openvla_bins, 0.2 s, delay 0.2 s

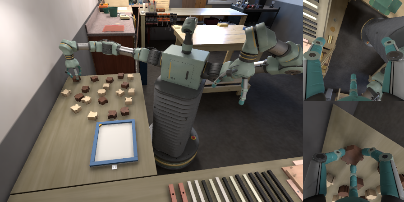R -589 -192 1226, -3 77 64, 100 -4 9, 48, tips 0 -32 146, 28 16 146, -28 16 146. L 369 -49 714, -2 76 65, -89 -31 33, 142, tips 0 82 147, 71 -41 147, -71 -41 147. Base. Camera 703, 3 -76 -64

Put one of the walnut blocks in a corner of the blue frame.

144 136 104 128 127 127 60 128 128 128 128 128 128 128 128 128 128 128 128 128 128 128 255 128 128 128 128 128 128 128 128 128 128 128 128
